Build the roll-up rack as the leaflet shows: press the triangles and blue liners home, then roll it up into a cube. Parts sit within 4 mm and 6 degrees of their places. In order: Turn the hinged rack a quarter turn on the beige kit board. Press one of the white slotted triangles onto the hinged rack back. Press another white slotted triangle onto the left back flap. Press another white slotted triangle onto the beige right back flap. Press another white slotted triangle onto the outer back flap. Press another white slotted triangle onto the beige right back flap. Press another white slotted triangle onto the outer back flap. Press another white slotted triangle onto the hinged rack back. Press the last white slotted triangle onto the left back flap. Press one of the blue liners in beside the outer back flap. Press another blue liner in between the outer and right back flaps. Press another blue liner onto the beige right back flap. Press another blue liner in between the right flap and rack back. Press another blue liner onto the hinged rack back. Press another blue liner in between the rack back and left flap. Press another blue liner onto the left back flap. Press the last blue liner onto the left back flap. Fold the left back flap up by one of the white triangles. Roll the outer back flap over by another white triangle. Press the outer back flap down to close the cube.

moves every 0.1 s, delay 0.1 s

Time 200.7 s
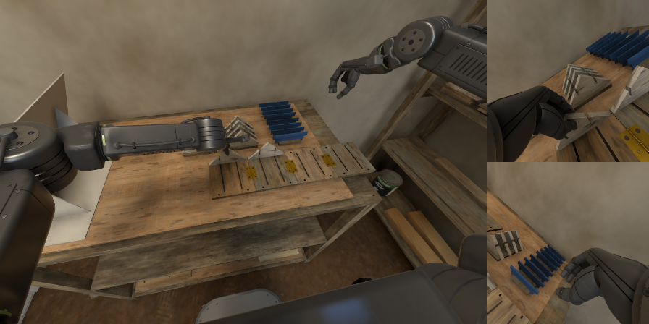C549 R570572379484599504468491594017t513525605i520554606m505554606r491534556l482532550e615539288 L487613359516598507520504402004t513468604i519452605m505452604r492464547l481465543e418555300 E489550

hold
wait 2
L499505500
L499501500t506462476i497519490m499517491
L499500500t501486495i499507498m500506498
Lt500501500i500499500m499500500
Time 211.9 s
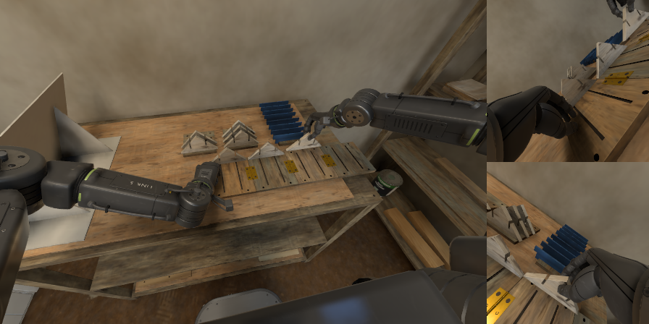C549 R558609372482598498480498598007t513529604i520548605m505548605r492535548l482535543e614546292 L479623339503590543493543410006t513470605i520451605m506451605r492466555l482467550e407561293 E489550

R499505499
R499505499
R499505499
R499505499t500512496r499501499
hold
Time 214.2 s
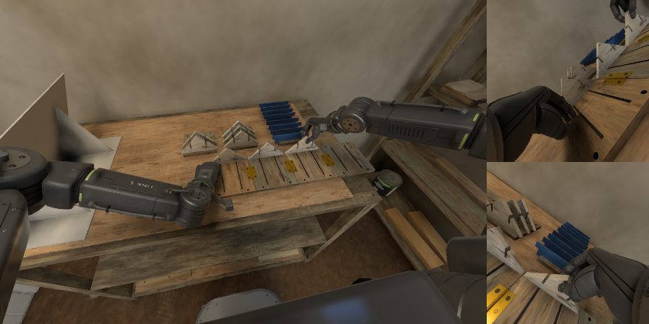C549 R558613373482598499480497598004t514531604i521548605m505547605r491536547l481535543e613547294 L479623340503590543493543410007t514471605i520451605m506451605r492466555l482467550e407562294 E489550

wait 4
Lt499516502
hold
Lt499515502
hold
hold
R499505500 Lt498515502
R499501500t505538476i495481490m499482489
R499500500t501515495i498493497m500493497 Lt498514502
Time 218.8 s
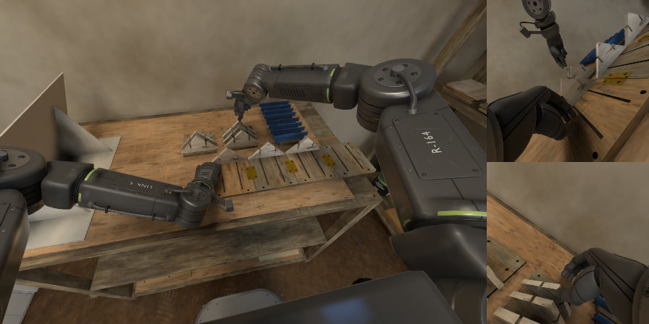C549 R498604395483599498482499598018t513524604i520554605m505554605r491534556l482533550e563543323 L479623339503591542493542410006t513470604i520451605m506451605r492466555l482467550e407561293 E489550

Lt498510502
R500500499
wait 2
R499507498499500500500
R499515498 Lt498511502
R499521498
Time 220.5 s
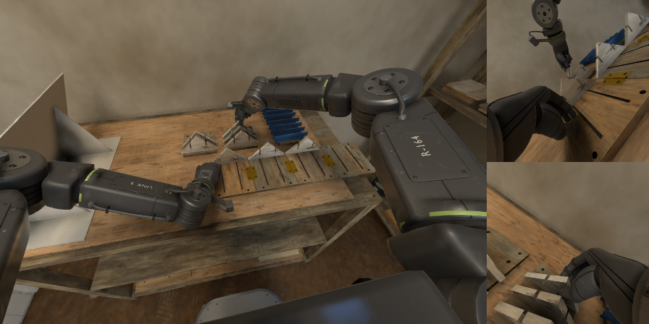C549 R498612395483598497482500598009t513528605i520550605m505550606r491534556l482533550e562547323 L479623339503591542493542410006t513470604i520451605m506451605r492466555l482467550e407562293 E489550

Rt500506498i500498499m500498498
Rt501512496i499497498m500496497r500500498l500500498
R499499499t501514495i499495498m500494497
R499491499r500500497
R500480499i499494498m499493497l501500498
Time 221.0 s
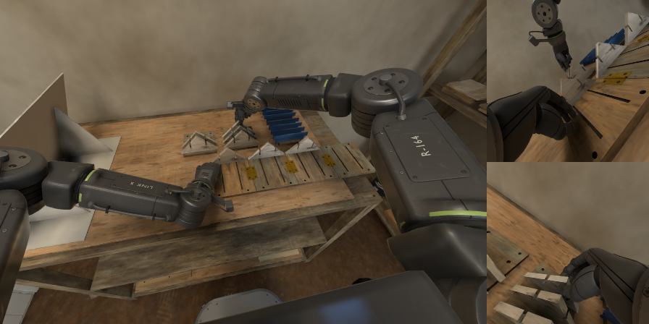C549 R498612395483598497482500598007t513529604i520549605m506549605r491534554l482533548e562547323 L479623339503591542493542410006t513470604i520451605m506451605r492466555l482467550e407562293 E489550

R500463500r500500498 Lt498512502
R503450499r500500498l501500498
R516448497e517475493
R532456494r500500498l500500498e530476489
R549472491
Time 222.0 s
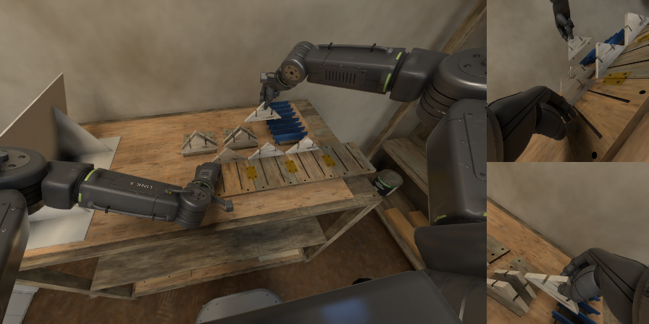C549 R523590391483598497482500598007t513530604i520549605m505549605r492535549l482534544e586537314 L479623339503591542493542410006t512470604i520451605m506451605r492466555l482467550e407562293 E489550

R569501487r500501499l500501499e543506470
R568500488
R569500488 Lt499512502
R568500488
R569500488500499500500
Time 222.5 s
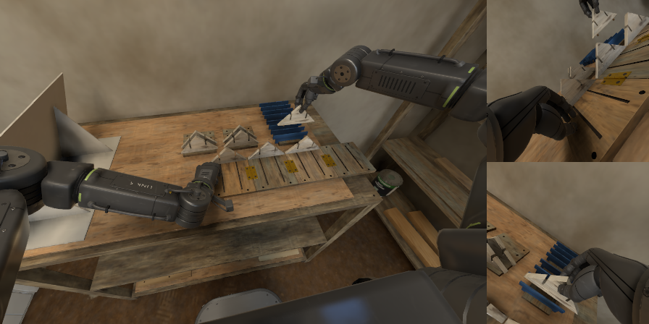C549 R552590386483598497482500598007t513530604i520549605m505549605r492536548l482535543e605540301 L479623339503591542493542410006t512470604i520451605m506451605r492466555l482467550e407561293 E489550

R568500488
R568500487
R566501488e518508474
R556510490
R542520492
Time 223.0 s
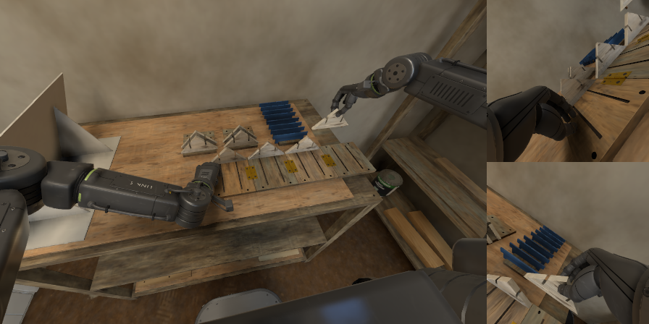C549 R581591380482598497481500598006t513530604i520549605m505549605r492536548l482535543e616546288 L479623339503591542493542410006t512470604i520451605m506451605r492466555l482467550e407561293 E489550

R524529495 Lt500513503
R511532497
R503530498
R500525499
R499516499
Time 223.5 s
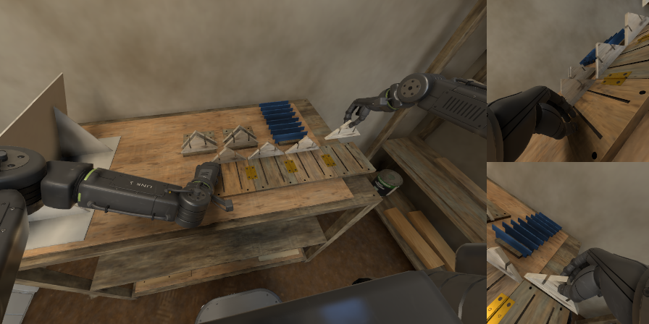C549 R592602379482598496481500598006t513530604i520549605m505549605r492536548l482535543e618549285 L479623339503591542493543410006t512470605i520451605m506451605r492466555l482467550e407561293 E489550

Lt500513502
hold
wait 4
R498499500
hold
Lt500514502
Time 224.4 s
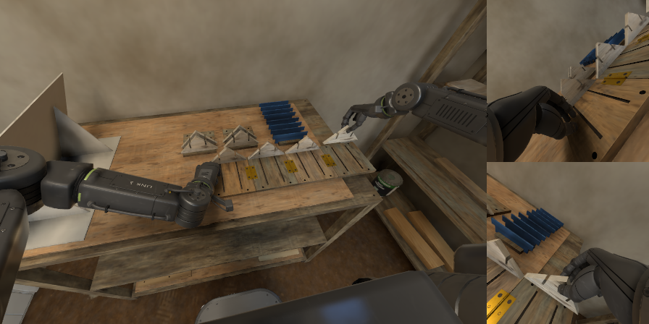C549 R592606378483598496481500598006t513530604i520549605m505549605r492536548l482535543e618550285 L479623339503591542493543410006t512470604i520451605m506451605r492466555l482467550e407561293 E489550

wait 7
R499502499501499500500
R500506499501498501500i499493497r500501499 Lt501514502
R500508500
R500508500
R499507500501500500500
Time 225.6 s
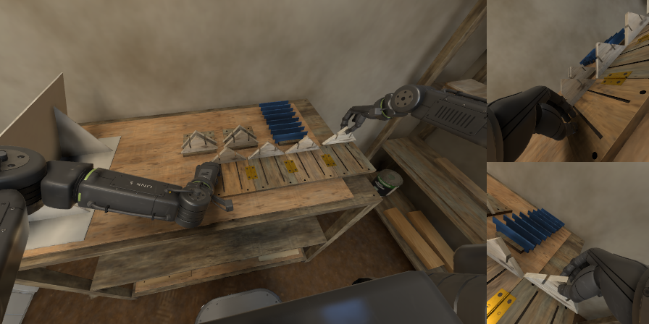C549 R592607379482598497480499598006t513529604i520548605m505548605r492536547l482535543e618550285 L479623339503591542493543410006t513470604i520451605m506451605r492466555l482467550e407561293 E489550

R499506499
R499506499 Lt501513502
R500505499
R499505499
R499504499
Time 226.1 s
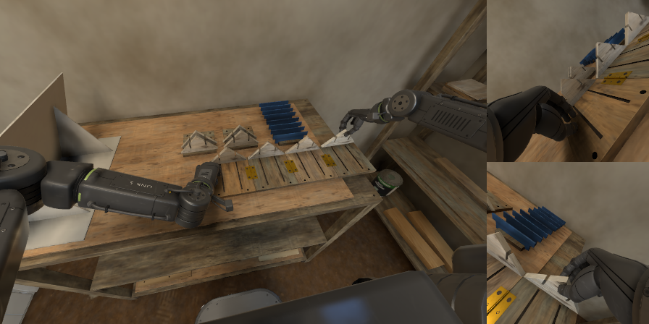C549 R592610379482598498480499598006t513529604i520548605m505548605r492537547l482535543e618551286 L479623339503591542493543410007t513470604i520451605m506451605r492466555l482467550e407561293 E489550

R499503499
hold
Lt501512503
hold
hold
Rt503524489i497488495m499488494r500499501l500500501
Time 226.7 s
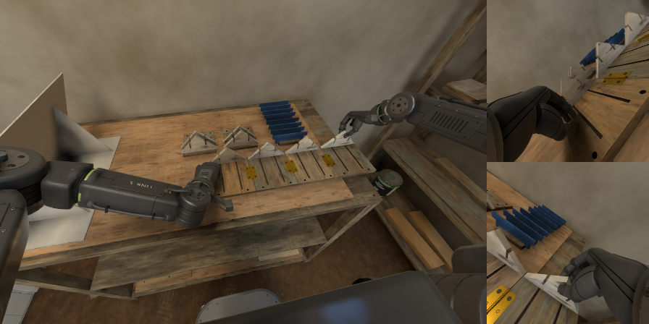C549 R592612379482598498480498598006t513529604i520548605m505548605r492537547l482535543e618552286 L479623339503591542493543410006t513470604i520451605m506451605r492466555l482467550e407561293 E489550

R499500499t506538476i496480490m499481488
R499503499t508545466i495475486m498476484
R499507499i496474485
R499510499r499501499l500500499
R499512499 Lt500512503
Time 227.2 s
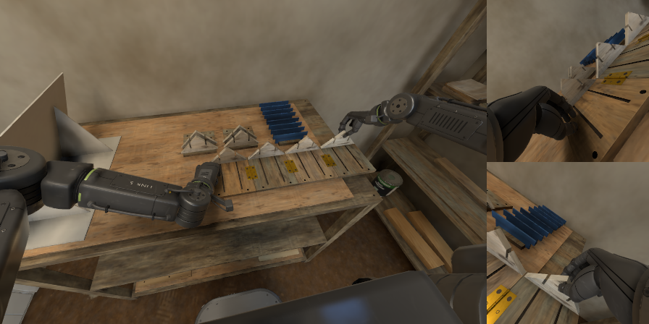C549 R592612379482598498480498598004t513532604i519548605m506548605r492536548l482535544e618552286 L479623340503590542493543410006t513470604i520451605m506451605r492466555l482467550e407561293 E489550

R500513499
R501512500t508544466i496475486
R500511500 Lt500514502
R499511501 Lt499514502
hold
Lt498515502
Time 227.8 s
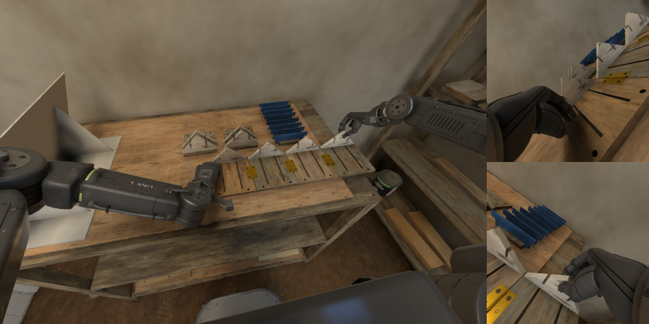C549 R593613380482598499480497598004t514531604i519548605m506548604r491536547l481535543e618552288 L479623340503590543493543410005t514469605i520451605m506451605r492466555l482467550e408562294 E489550

hold
hold
Lt498515502
hold
Lt498516502
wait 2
R499505500 Lt497515502
R499501500t505537477i497481491m498482490
R499500500t501514495i499493498m499493497 Lt497515502
Rt500499500i500501500m500501500
Ri500501500
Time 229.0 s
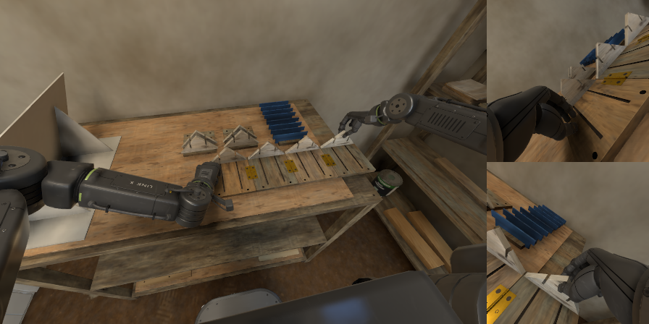C549 R592612380482598498479498598005t514530604i519548605m505548605r491536547l481535543e617552287 L479623340503590543493543410007t513470604i520451605m506451605r492466555l482467550e407561294 E489550

Rt500499500i500502500m500502500
Rt500499499i500502500m500502500
Rt500496499i500505500m500505500r500499501l500500501
Rt499496500r500500503
R499498499i500502500r500499504l501498504 Lt499513502
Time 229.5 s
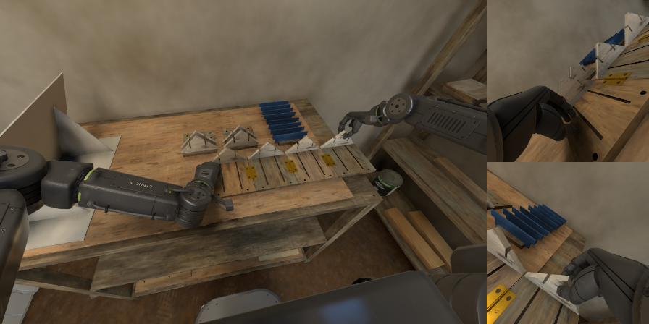C549 R592613379482598498480499598012t514527604i519551605m506551605r491536547l481535543e617552286 L479623339503591542493543410007t512471604i520451605m506451605r492466555l482467550e407561293 E489550

R499491499t499499501r501497504l501498505
R498482500r500498505e500493499
R490470501t500501500r500499504e499489500
R478462502l500500501
R461469502l500500501 Lt499512502
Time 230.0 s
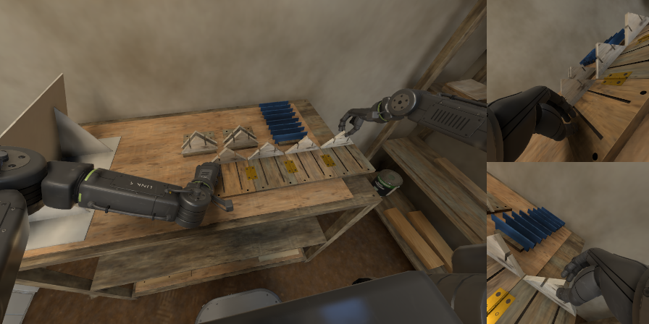C549 R592609379482598498480498598017t513524605i519554605m506554605r491534554l482533548e617551286 L479623339503591542493542410007t512471604i520451605m506451605r492466555l482467550e407562293 E489550

R447480503r500500501l500500501
R438491504499501500500i501501500
R434496505l501500501
R433498505e477488529
R432499505 Lt499512502
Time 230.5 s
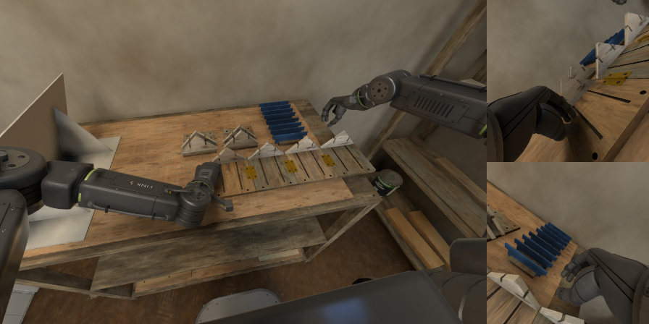C549 R571600381482598497480499598017t513525604i520554605m506554605r491534555l482533549e614546292 L479623339503591542493542410007t512471604i520451605m506451605r492466555l482467550e407561293 E489550

R432499504
R433498504500500500500
R433499504e464489531 Lt500511503
R433499505500501500500
R432499505
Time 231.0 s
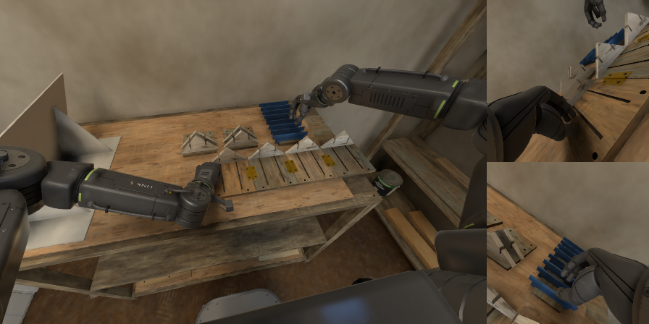C549 R543600384482598497481500598017t513525604i520554605m506554605r491534556l482533550e602542304 L479623339503591542493542410007t513470604i520451605m506451605r492466555l482467550e407561293 E489550

R432498505
R433499505
R434500504e449496525
R437502504500500500500
R442506504 Lt499512501
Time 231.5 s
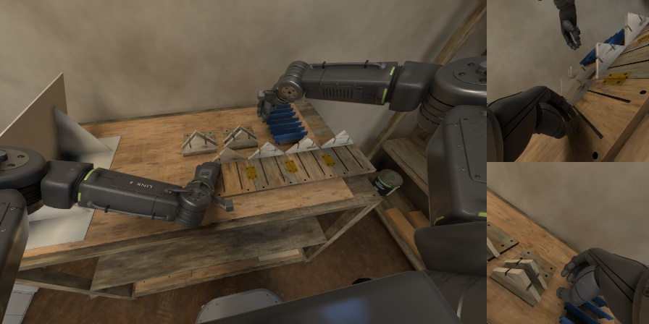C549 R515599386482598496482500598017t513525604i520554605m506554605r491534556l482533550e583539316 L479623339503591542493542410006t513470605i520451605m506451605r492466555l482467550e407561293 E489550

R457511503
R474515501
R488511500500501500500
L500504500t498512502
hold
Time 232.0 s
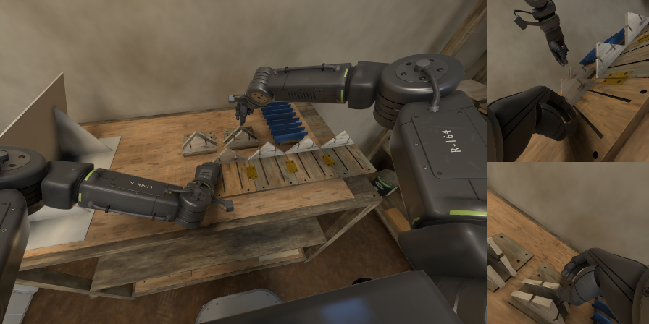C549 R499604387483598496482501598017t513525604i520554605m506554605r491534556l482533550e570541321 L479623339503591542493542410007t513470604i520451605m506451605r492466555l482467550e408562293 E489550

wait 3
Lt498511502
hold
hold
Lt498511503
hold
R501501500
R501501500
hold
hold
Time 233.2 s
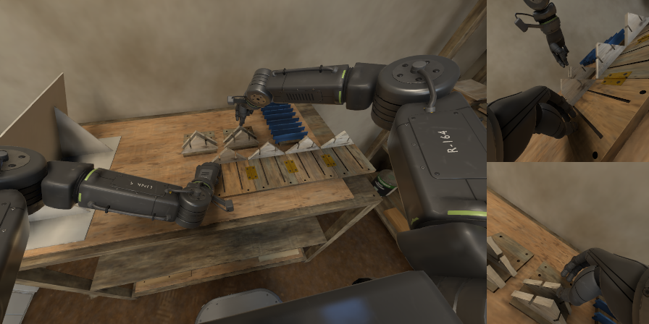C549 R499604388483598496482501598017t513525604i520554605m506554605r491534556l482533550e569541322 L479623339503591542493542410006t513470605i520451605m506451605r492466555l482467550e407562293 E489550

hold
R500505500501500500500 Lt498512501
R500510500
R500516500
R500518499
R500517499
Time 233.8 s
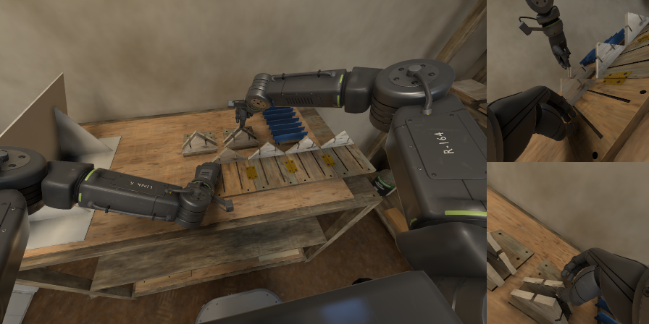C549 R499608388483598497482500598017t513525604i520554605m506554605r491534556l482533550e569543322 L479623339503591542493542410007t513470604i520451605m506451605r492466555l482467550e407562293 E489550

R500515499
R500510499
hold
hold
Rt500502500i500498500m500498500
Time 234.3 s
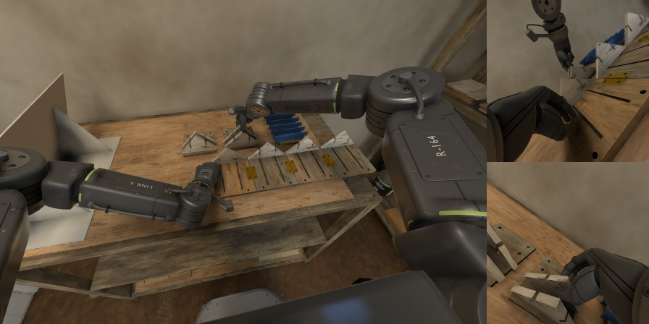C549 R499613388483598497482500598017t513525604i520554605m506554605r491534556l482533550e568546322 L479623339503591542493542410007t513470604i520451605m506451605r492466555l482467550e407562293 E489550

Rt500504500i500496500m500496500
Rt500504500
Rt500504500i500496500m500496500 Lt498511503
Rt500504500i500496500m500496500
Rt500499500i500496500m500496500
